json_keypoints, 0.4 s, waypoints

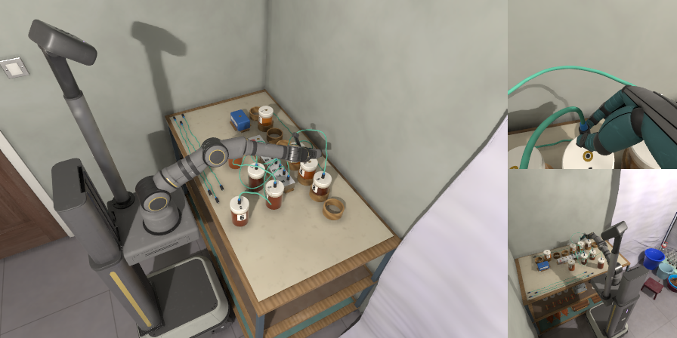R 757 25 193, 32 66 -68, 87 -49 -7, 3, tips 11 28 105, 13 49 106, 5 38 53. Base. Camera 72 -795 1187, 30 62 -73, 90 -43 0
{"arm": {"points": [718.5, -54.2, 274.7, 747.1, 30.2, 193.5, 766.9, 18.9, 192.0], "thumb": [11.1, 27.9, 105.0], "index": [13.2, 48.9, 105.7], "middle": [5.5, 38.0, 52.7]}, "base": [0.0, 0.0, 0.000]}

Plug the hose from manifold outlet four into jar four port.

{"arm": {"points": [713.5, -54.1, 245.2, 748.0, 30.7, 167.0, 765.3, 20.6, 166.3], "thumb": [12.6, 40.9, 101.0], "index": [15.5, 36.3, 101.4]}, "base": [0.0, -0.5, 0.000]}
